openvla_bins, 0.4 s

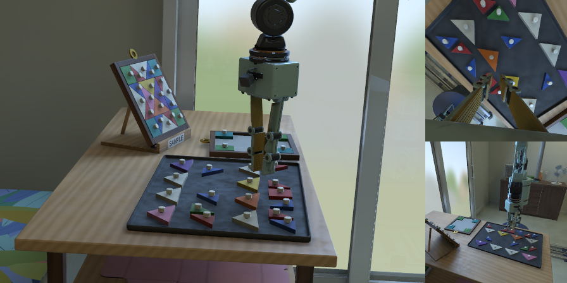R 117 49 1642, -4 97 26, -61 -23 76, 25. Camera 1293, 4 -97 -25

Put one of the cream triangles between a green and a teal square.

112 144 59 128 110 124 36
